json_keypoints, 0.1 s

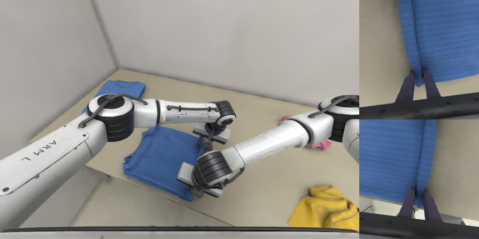R 267 -41 818, 5 14 -99, -34 -93 -15, 22. L 450 -104 819, 12 11 -99, 34 93 14, 23. Base. Head 0 50. Camera 146 0 1370, 64 0 -77, 0 -100 0
{"right": {"points": [260.9, -56.9, 936.5, 274.4, -21.3, 820.7, 260.1, -60.0, 814.7]}, "left": {"points": [436.4, -117.2, 937.0, 457.6, -84.3, 821.6, 443.4, -123.9, 815.5]}, "base": [0.0, 0.0, 0.000], "head": [0.001, 0.873]}

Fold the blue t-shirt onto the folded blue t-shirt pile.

{"right": {"points": [261.9, -55.9, 932.5, 273.7, -25.0, 816.0, 262.8, -54.3, 811.4]}, "left": {"points": [437.4, -114.2, 933.0, 457.0, -85.9, 816.9, 446.0, -116.3, 812.2]}}
